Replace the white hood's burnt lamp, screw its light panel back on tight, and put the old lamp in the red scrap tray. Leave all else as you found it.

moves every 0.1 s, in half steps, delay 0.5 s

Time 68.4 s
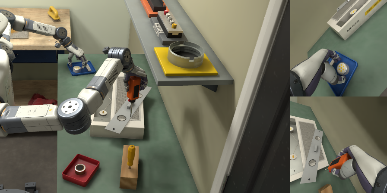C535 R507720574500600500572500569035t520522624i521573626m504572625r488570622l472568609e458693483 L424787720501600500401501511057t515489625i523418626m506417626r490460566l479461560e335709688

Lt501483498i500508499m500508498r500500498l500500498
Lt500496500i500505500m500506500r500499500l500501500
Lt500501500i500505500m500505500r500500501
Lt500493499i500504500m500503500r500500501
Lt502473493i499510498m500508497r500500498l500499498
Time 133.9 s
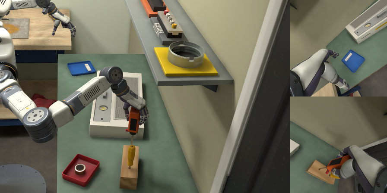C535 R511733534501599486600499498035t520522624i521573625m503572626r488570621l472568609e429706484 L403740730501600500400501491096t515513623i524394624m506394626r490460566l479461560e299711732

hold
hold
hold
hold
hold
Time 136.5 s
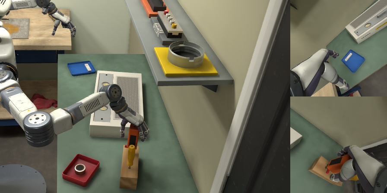C535 R511754534501598482600499499071t516504625i521590625m504589626r487588621l472589609e428710483 L403740730501600500400501491096t515513623i524394624m506394626r490460566l479461560e299711732

Rl500499500
Rl500499500
R500492500
R500478500l501499501
R500456500
R500434500l501500500
R500418500l500501500
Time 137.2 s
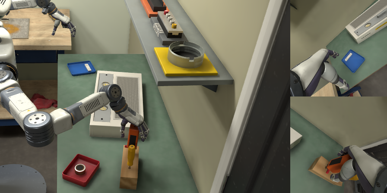C535 R511754534501598482600499499070t515504625i521590626m504589626r487590622l472591609e428710483 L403740730501600500400501491096t515513623i524394624m506394626r490460566l479461560e299711732

R500406500
R489410501l499501500
R470416501
R445432501
R426446501
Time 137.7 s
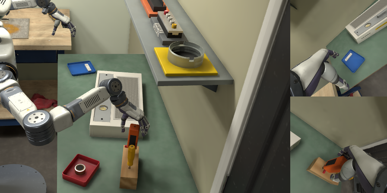C535 R511745534501598482600498499070t515504625i521590626m504589626r487590622l473590609e429709483 L403740730501600500400501491096t515513623i524394624m506394626r490460566l479461560e299711732

R425464500
R442476501
R465486502
R486494501
hold
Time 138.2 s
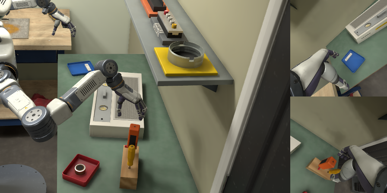C535 R504725534501598482600498499070t515504625i521590626m504589626r487590622l472591608e429705484 L403740730501600500400500491096t515513623i524394624m506394626r490460566l479461560e299711732

hold
hold
hold
hold
R502502501
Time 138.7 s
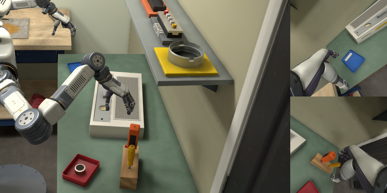C535 R494721535501598482600498499070t515504625i521590626m504589626r487590622l472591608e425706481 L403740730501600500400501491096t515513623i524394624m506394626r490460566l479461560e299711732

hold
hold
hold
hold
hold
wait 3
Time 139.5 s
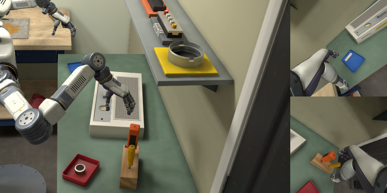C535 R494721535501598482600499499070t515504625i521590626m504589626r487590622l472591608e425706481 L403740730501600500400501491096t515513623i524394624m506394626r490460566l479461560e299711732

hold
hold
hold
hold
hold
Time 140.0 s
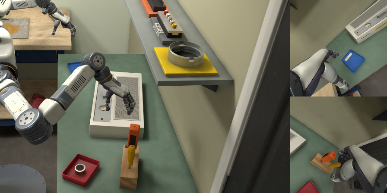C535 R494721535501598482600499499070t515504625i521590626m504589626r487590622l472591608e425706481 L403740730501600500400501491096t515513623i524394624m506394626r490460566l479461560e299711732

done
